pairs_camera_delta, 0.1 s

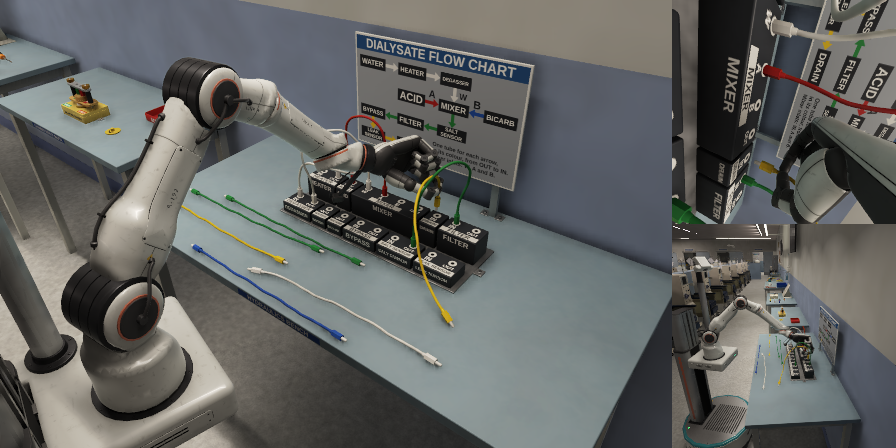R 254 -80 1298, 84 52 -14, 44 -50 75, 0, tips 26 56 156, 27 74 157, 9 64 89, -15 61 79, -31 59 72. Base. Camera 836, -5 -82 -57

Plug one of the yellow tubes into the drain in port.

position x=+1 y=+3 z=+2 rotation rx=-0.1 ry=+0.6 rz=-0.8 thumb thumb_x=+0 thumb_y=+10 thumb_z=-5 index index_x=+2 index_y=-9 index_z=-5 middle middle_x=+0 middle_y=+0 middle_z=+0 ring ring_x=+0 ring_y=+0 ring_z=+0 little little_x=+1 little_y=+0 little_z=+0
